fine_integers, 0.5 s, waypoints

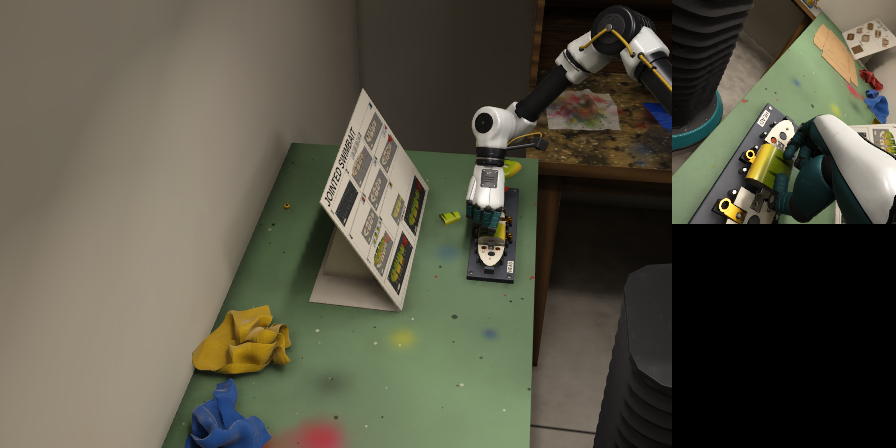R 432 -306 48, 2 1 -100, -2 100 1, 9, tips 17 28 106, 18 61 107, 6 43 74, -10 40 66, -21 39 59. Base. Camera 412 1144 1226, 19 -76 -63, -98 -20 -5
43191,-30550,4822,-252,31184,126,933,1703,2798,10606,1804,6125,10699,627,4337,7390,-1010,4016,6599,-2133,3894,5942,0,0,0

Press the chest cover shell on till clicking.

43142,-30504,4638,-254,31439,95,0,1871,4083,10131,2005,5091,10205,613,4325,7155,-1010,4016,6299,-2133,3994,5742,1,-2,-1
